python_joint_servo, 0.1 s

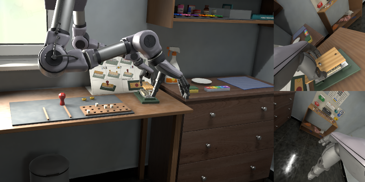R joints -19 28 129 16 -71 18, 384 -348 1072, 0 0 -100, 100 0 0, 96, tips 15 -12 123, 26 105 124, 5 106 125, -16 106 122, -40 102 103. L joints -4 18 86 15 -45 7, 450 407 897, 0 0 -100, -99 -11 0, 53, tips 15 -12 125, 23 -80 125, 5 -80 125, -12 -42 56, -28 -39 51. Torso joints 668. Base. Camera 81 -1423 1413, 16 94 -29, 99 -15 6
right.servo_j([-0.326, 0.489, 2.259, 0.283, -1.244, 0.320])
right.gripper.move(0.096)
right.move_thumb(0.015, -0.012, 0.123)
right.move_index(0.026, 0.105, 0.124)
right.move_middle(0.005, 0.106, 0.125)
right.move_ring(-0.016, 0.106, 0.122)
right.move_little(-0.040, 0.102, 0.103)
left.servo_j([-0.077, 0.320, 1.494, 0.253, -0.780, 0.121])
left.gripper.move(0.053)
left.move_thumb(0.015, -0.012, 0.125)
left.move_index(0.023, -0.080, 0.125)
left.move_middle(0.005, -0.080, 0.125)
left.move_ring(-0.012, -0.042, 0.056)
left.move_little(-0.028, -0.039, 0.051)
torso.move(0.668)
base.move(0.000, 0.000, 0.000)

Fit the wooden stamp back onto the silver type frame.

left.servo_j([-0.077, 0.313, 1.475, 0.249, -0.749, 0.117])
left.gripper.move(0.038)
left.move_thumb(0.016, -0.031, 0.122)
left.move_index(0.023, -0.070, 0.125)
left.move_middle(0.005, -0.070, 0.123)
left.move_ring(-0.011, -0.041, 0.057)
left.move_little(-0.027, -0.040, 0.051)
